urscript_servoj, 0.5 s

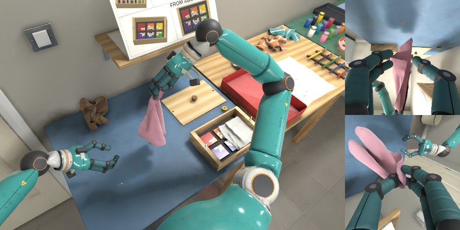R joints 143 85 -65 98 136 -81 -40, 464 -121 345, 12 67 -74, -21 74 64, 0, tips 0 -3 145, 12 5 146, -12 1 147. L joints 115 87 -72 118 -40 46 42, 465 67 145, 0 -82 -58, 100 0 0, 36, tips 0 27 146, 12 -26 146, -12 -26 146. Torso joints 312. Base. Camera 31 131 862, 50 -37 -78, -56 -83 3
servoj([2.4958, 1.4764, -1.1368, 1.7158, 2.3807, -1.4135, -0.7051]) # right
rq_move(255) # right
set_thumb([0.000, -0.003, 0.145]) # right
set_index([0.012, 0.005, 0.146]) # right
set_middle([-0.012, 0.001, 0.147]) # right
servoj([2.0141, 1.5216, -1.2569, 2.0544, -0.7048, 0.8080, 0.7376]) # left
rq_move(183) # left
set_thumb([0.000, 0.027, 0.146]) # left
set_index([0.012, -0.026, 0.146]) # left
set_middle([-0.012, -0.026, 0.146]) # left
set_torso([0.312])
set_base([0.000, 0.000, 0.0000])

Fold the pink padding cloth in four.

set_thumb([0.000, 0.021, 0.130]) # right
set_index([0.012, -0.014, 0.137]) # right
set_middle([-0.012, -0.017, 0.136]) # right
set_thumb([0.000, 0.027, 0.145]) # left
set_base([0.000, 0.000, 0.0002])
